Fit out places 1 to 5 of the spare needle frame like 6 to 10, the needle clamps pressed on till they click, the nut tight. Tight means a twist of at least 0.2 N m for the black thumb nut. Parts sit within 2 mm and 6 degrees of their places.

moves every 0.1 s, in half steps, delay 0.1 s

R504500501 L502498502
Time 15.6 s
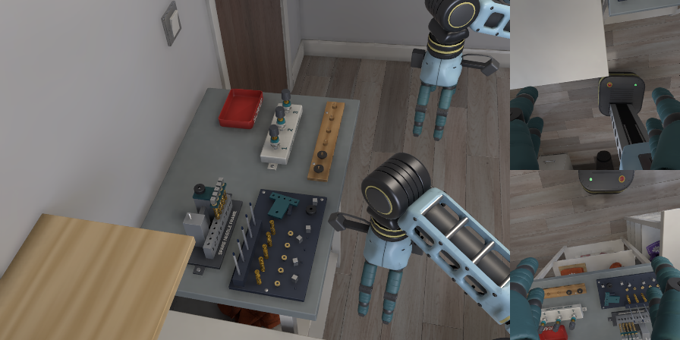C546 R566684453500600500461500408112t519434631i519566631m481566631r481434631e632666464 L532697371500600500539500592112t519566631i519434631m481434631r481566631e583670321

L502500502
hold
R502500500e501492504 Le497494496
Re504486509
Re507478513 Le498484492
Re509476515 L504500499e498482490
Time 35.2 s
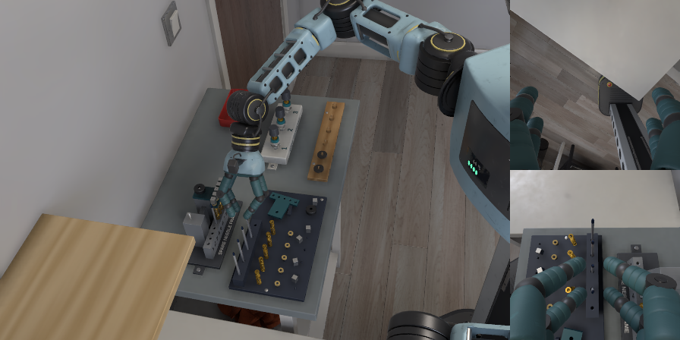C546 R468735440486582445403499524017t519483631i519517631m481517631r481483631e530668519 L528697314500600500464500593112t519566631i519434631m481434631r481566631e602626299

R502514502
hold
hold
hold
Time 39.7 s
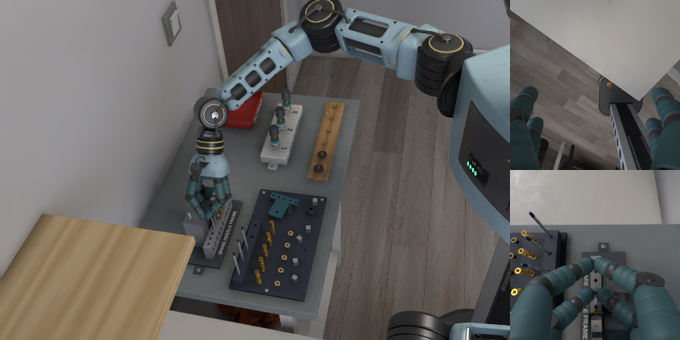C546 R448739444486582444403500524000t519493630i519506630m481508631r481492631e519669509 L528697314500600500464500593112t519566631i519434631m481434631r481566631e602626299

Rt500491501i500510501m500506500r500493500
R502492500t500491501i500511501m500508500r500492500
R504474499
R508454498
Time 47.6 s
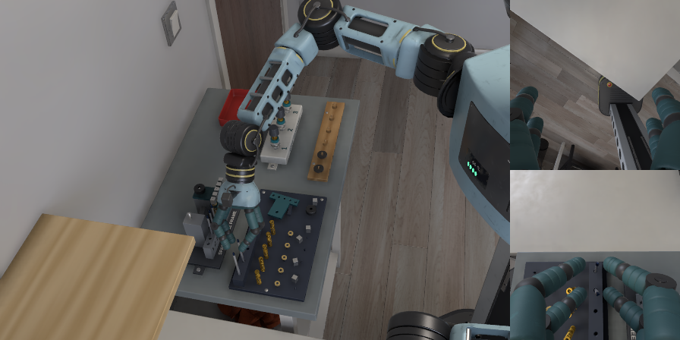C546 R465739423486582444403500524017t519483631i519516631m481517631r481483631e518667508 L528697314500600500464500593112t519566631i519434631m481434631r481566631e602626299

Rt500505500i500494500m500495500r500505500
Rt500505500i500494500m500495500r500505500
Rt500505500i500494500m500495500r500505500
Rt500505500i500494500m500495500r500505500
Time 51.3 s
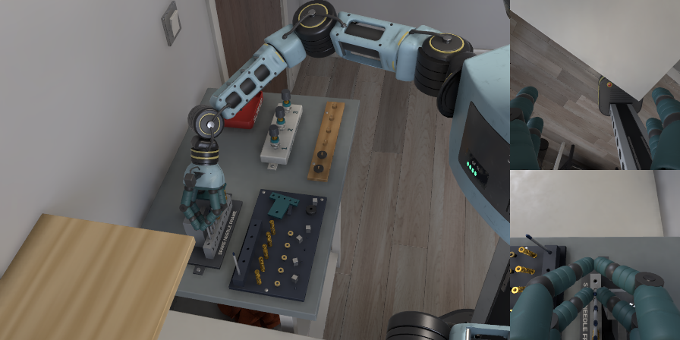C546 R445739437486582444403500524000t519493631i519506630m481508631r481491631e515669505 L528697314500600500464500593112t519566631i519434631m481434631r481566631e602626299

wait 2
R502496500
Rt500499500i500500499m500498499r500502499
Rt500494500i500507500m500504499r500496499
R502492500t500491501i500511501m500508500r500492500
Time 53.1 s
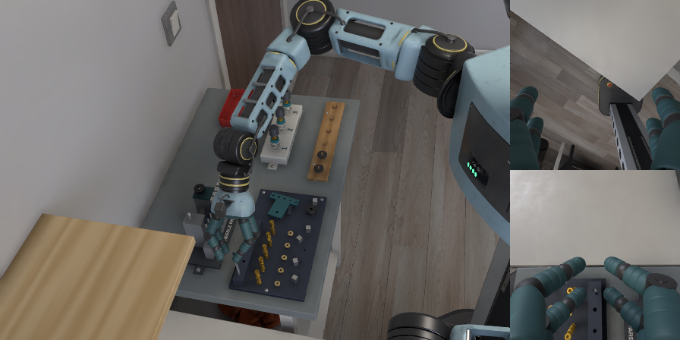C546 R462737414486582445403500524018t519483631i519517631m481517631r481483631e514665502 L528697314500600500464500593112t519566631i519434631m481434631r481566631e602626299

hold
hold
Rt500506500i500494500m500495500r500504500
hold
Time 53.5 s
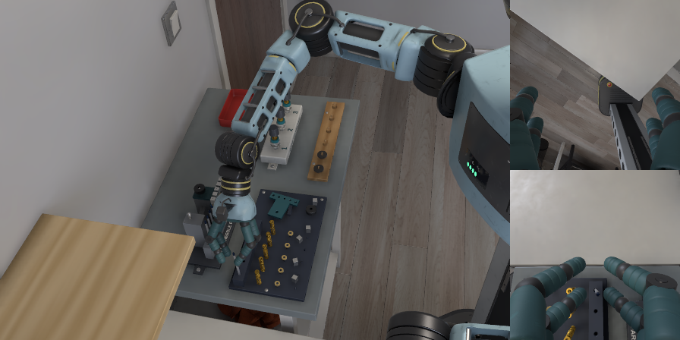C546 R463739415486582444403500524018t519483631i519517631m481517631r481483631e513666502 L528697314500600500464500593112t519566631i519434631m481434631r481566631e602626299

Rt500506499i500494499r500504500
Rt500506499i500494499m500495500r500504500
Rt500505500i500494500m500495500r500504500
Rt500504500m500495500r500504500
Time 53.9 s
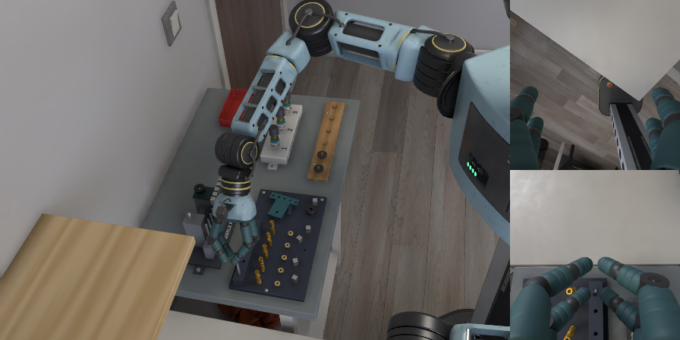C546 R463739415486582444403500524002t519491631i519510631m481511631r481488631e513666502 L528697314500600500464500593112t519566631i519434631m481434631r481566631e602626299

Rt500504500i500496500m500495500r500504500
Rt500503500m500495500r500505500
R502496502t500502499i500495498m500496498r500504498
R502480502t500502498i500494497m500496497
R502462500
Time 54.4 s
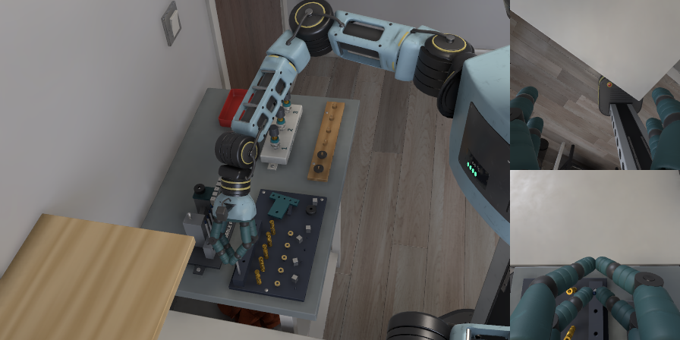C546 R463739415486582444403500524000t519494631i519507632m481508632r481490632e513666502 L528697314500600500464500593112t519566631i519434631m481434631r481566631e602626299

R502448500m500496498r500504498
R499444504t500503499
R484448522
R465460541
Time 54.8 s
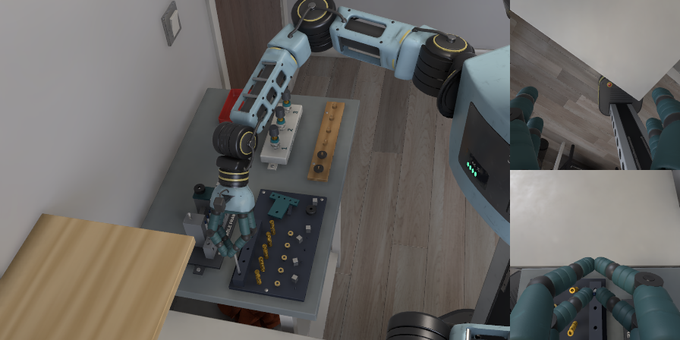C546 R462731415486582444403500524000t519493631i519506631m481508631r481490631e515664504 L528697314500600500464500593112t519566631i519434631m481434631r481566631e602626299

R442478568
R427496584
R426506580
R439510561t500502499i500496498
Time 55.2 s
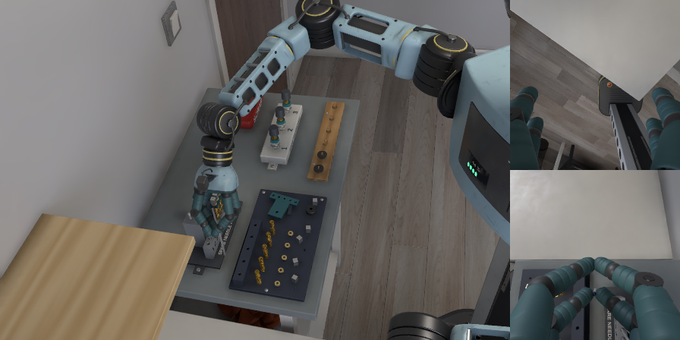C546 R453727425486582444403500524000t519493631i519506631m481508631r481490631e516664506 L528697314500600500464500593112t519566631i519434631m481434631r481566631e602626299

R462506536e489498484
Re492494489
hold
hold
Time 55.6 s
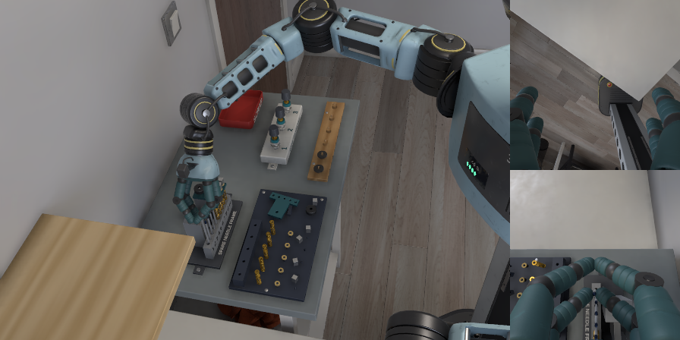C546 R444728433487582444403500524000t519493631i519506631m481508631r481490631e515665504 L528697314500600500464500593112t519566631i519434631m481434631r481566631e602626299

hold
hold
hold
hold
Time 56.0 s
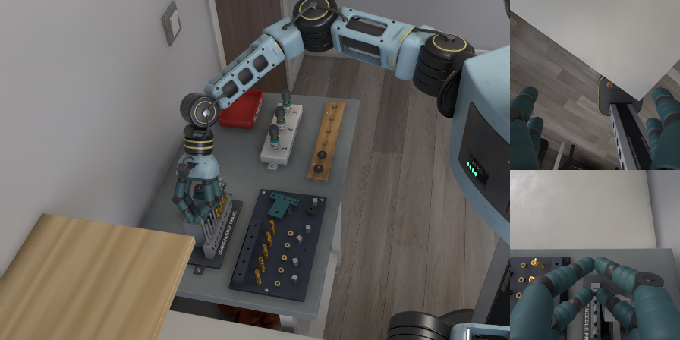C546 R444728433486582444403500524000t519493631i519506631m481508631r481490631e515665504 L528697314500600500464500593112t519566631i519434631m481434631r481566631e602626299

Ri500497498
hold
hold
hold
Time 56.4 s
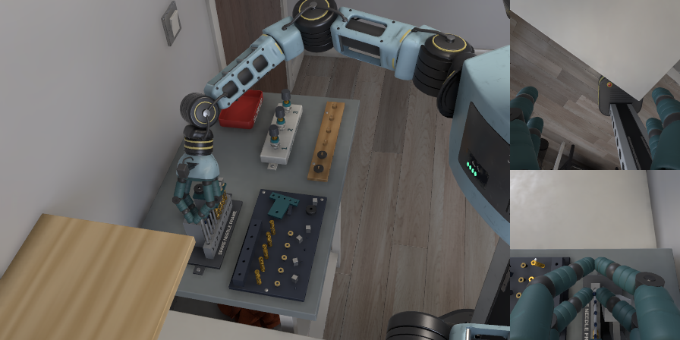C546 R444728433486582444403500524000t519493631i519507630m481508631r481490631e515665504 L528697314500600500464500593112t519566631i519434631m481434631r481566631e602626299

R502506500
R504514499
R504524499
R502530500
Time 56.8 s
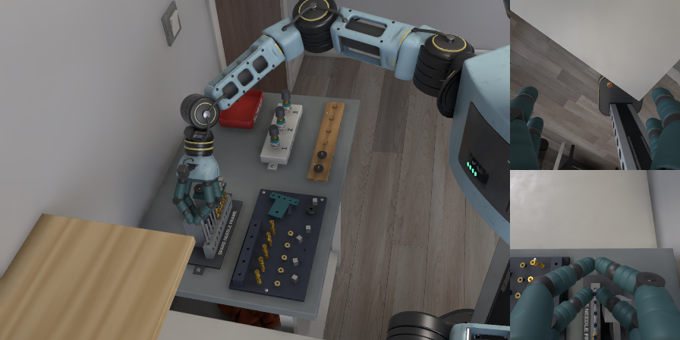C546 R445729433486582444403500524000t519494631i519507630m481508631r481490631e515665504 L528697314500600500464500593112t519566631i519434631m481434631r481566631e602626299

R502536500
R502538500
R502534502
R502528502
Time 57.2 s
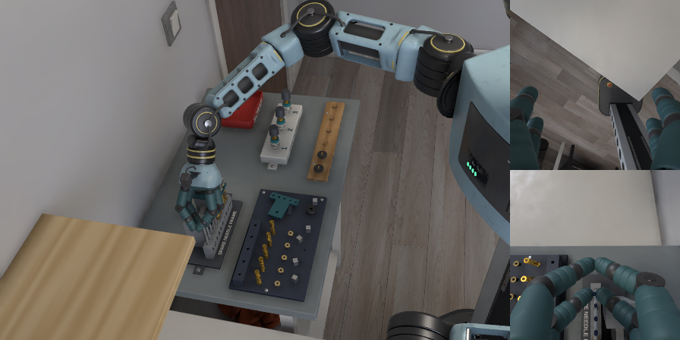C546 R445736433486582444403500524000t519494631i519507630m481508631r481490631e514667503 L528697314500600500464500593112t519566631i519434631m481434631r481566631e602626299

R502518502
R502506500
hold
hold
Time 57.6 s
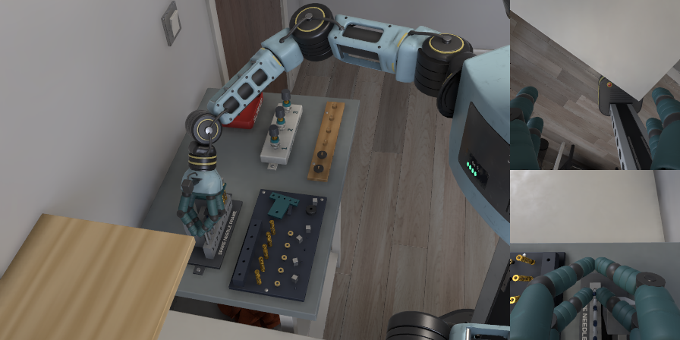C546 R444739433486582444403500524000t519494631i519507630m481508631r481491631e514669502 L528697314500600500464500593112t519566631i519434631m481434631r481566631e602626299

Rt500500499i500498499m500497499r500503499
R502496500t500495500i500503500m500502500r500499500
Rt500490500i500509500m500507500r500494500
R502492500t500490501i500511501m500509500r500492500
R502474500
R509454502
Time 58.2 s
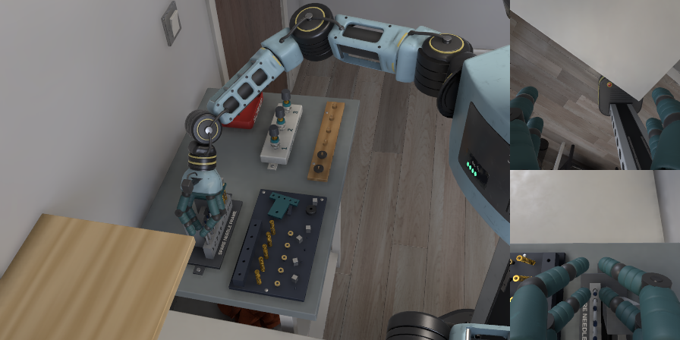C546 R444739433486582444403500524012t519485631i519513631m481513631r481486631e514669502 L528697314500600500464500593112t519566631i519434631m481434631r481566631e602626299

R535448511i500501500
R567458521
R598494532
R615530536
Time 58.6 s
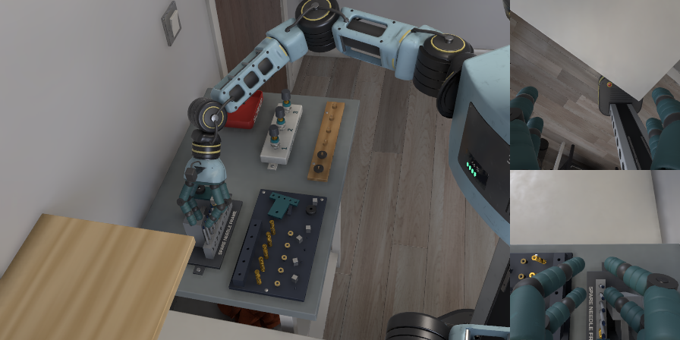C546 R449731435486582445403500524019t519482631i519517631m481517631r481482631e518666508 L528697314500600500464500593112t519566631i519434631m481434631r481566631e602626299

R624558539
R622572537
R606578532
R585580526
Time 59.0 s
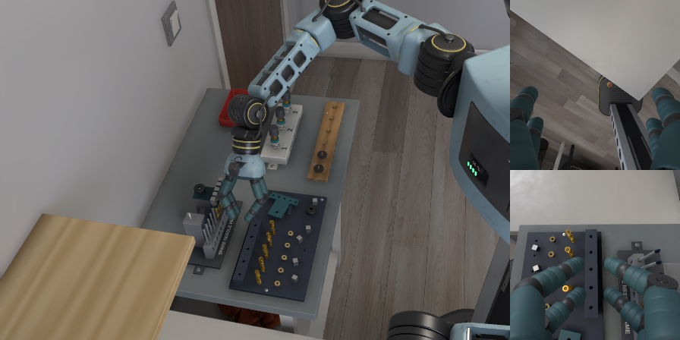C546 R470739442485582445403499524019t519482631i519517631m481517631r481482631e532669520 L528697314500600500464500593112t519566631i519434631m481434631r481566631e602626299

R552568516
R526552507
R508528500
hold
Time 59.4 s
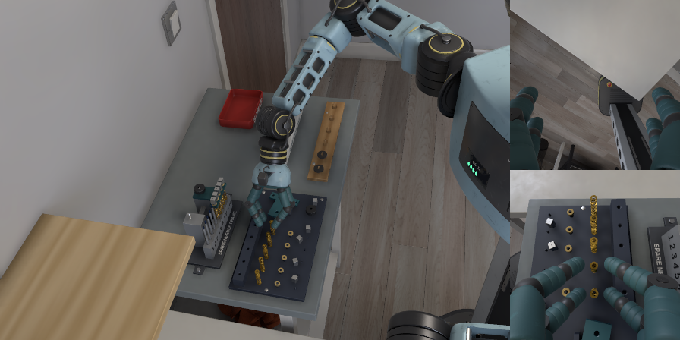C546 R481752445486582444403500524019t519482631i519517631m481517631r481482631e537671523 L528697314500600500464500593112t519566631i519434631m481434631r481566631e602626299

hold
hold
Rt500505500i500495500m500496500r500504500
hold
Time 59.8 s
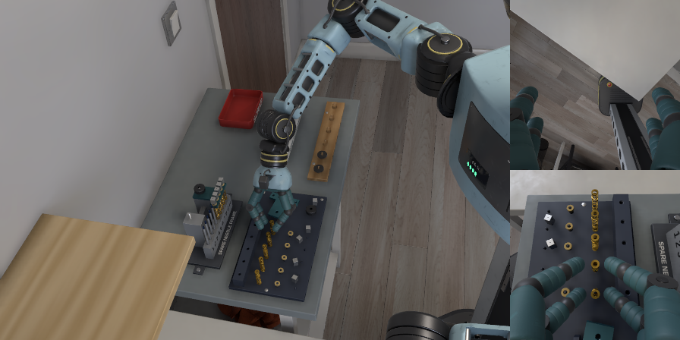C546 R481754445486582444403500524019t519482631i519517631m481517631r481482631e536671523 L528697314500600500464500593112t519566631i519434631m481434631r481566631e602626299

Rt500505500i500495500m500496500r500504500
Rt500505500i500495500m500496500r500504500
Rt500505500i500495500m500496500r500504500
Rt500505500i500495500m500496500r500504500
